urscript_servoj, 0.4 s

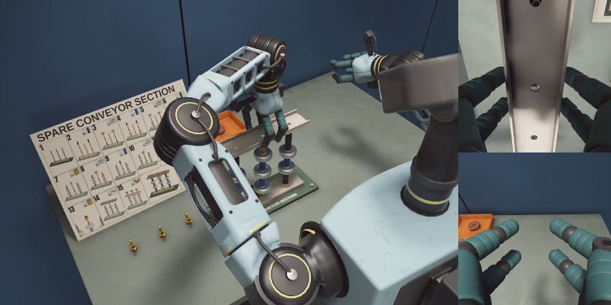R joints 25 34 -2 125 28 -80 108, 584 -281 292, 90 7 -44, 8 -100 -1, 30, tips 19 -23 131, 19 23 131, -19 24 131, -19 -23 131. L joints 116 13 -106 78 -63 87 66, 493 17 249, 0 1 -100, 100 8 0, 50, tips 19 33 131, 19 -33 131, -19 -33 131, -19 33 131. Torso joints 724. Base. Camera -211 439 941, 67 -31 -68, -45 -89 -4
servoj([0.4446, 0.5881, -0.0398, 2.1775, 0.4940, -1.3905, 1.8854]) # right
rq_move(187) # right
set_thumb([0.019, -0.023, 0.131]) # right
set_index([0.019, 0.023, 0.131]) # right
set_middle([-0.019, 0.024, 0.131]) # right
set_ring([-0.019, -0.023, 0.131]) # right
servoj([2.0309, 0.2216, -1.8516, 1.3610, -1.1022, 1.5155, 1.1445]) # left
rq_move(142) # left
set_thumb([0.019, 0.033, 0.131]) # left
set_index([0.019, -0.033, 0.131]) # left
set_middle([-0.019, -0.033, 0.131]) # left
set_ring([-0.019, 0.033, 0.131]) # left
set_torso([0.724])
set_base([0.000, 0.000, 0.0000])

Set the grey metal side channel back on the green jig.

servoj([0.4419, 0.5879, -0.0392, 2.1781, 0.4926, -1.3882, 1.8852]) # right
rq_move(188) # right
set_index([0.019, 0.022, 0.131]) # right
set_middle([-0.019, 0.023, 0.131]) # right
servoj([2.0190, 0.2160, -1.8562, 1.3665, -1.1122, 1.4950, 1.1528]) # left
rq_move(175) # left
set_thumb([0.019, 0.014, 0.127]) # left
set_index([0.018, -0.002, 0.121]) # left
set_middle([-0.020, -0.003, 0.122]) # left
set_ring([-0.020, 0.003, 0.122]) # left
set_base([0.000, 0.000, -0.0005])
